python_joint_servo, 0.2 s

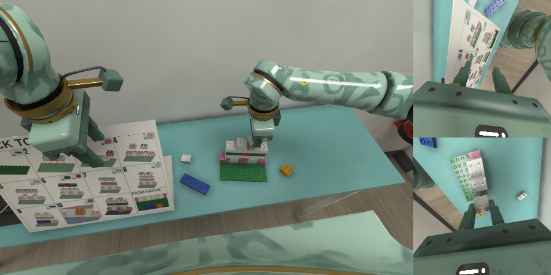R joints 71 44 -84 116 -149 116 133, 388 -199 153, -2 -11 -99, 98 -18 0, 30. L joints 104 49 -93 135 132 -108 37, 323 171 304, 1 0 -100, -99 -11 -1, 48. Torso joints 397. Base. Head -9 57. Camera 116 -10 620, 53 -8 -84, -15 -99 0
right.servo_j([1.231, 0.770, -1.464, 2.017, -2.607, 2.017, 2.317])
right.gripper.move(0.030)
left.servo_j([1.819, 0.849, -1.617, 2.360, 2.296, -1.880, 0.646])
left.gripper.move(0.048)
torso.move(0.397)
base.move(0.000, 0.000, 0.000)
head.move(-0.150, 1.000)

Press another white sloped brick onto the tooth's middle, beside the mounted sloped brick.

right.servo_j([1.227, 0.767, -1.465, 2.008, -2.609, 2.011, 2.315])
right.gripper.move(0.000)
